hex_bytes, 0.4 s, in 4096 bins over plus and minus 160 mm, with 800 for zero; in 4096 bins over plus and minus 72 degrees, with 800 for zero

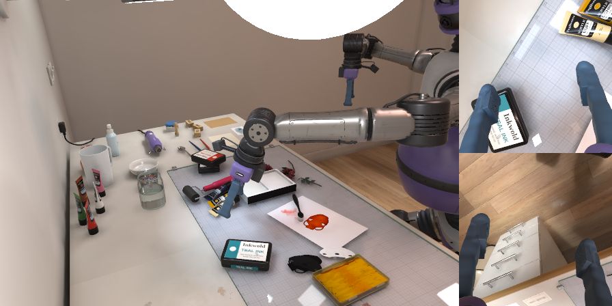R 444 383 1334, 0 100 0, -38 0 -93, 100. L -21 450 740, -35 93 12, 32 0 95, 90. Camera 543, -2 40 92, 100 6 0

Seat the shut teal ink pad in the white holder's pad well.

8008008008008008000005CB46F7C283578577618B
